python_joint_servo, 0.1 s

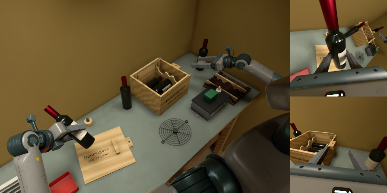R joints 32 52 -29 106 -116 38 7, 741 -292 194, 78 50 -37, 49 -86 -15, 86. L joints 14 61 17 104 -84 91 21, 545 479 236, 42 -55 -72, -5 -80 59, 58. Torso joints 774. Base. Camera -34 425 989, 61 -29 -73, -45 -90 -2
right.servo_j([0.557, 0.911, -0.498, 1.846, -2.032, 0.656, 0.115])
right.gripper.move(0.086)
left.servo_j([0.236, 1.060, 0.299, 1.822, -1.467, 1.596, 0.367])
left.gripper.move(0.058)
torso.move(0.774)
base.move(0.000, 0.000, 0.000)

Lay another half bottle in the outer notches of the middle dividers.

right.servo_j([0.410, 0.902, -0.423, 1.758, -2.115, 0.423, 0.061])
left.servo_j([0.408, 1.085, 0.115, 1.859, -1.395, 1.627, 0.656])
left.gripper.move(0.048)
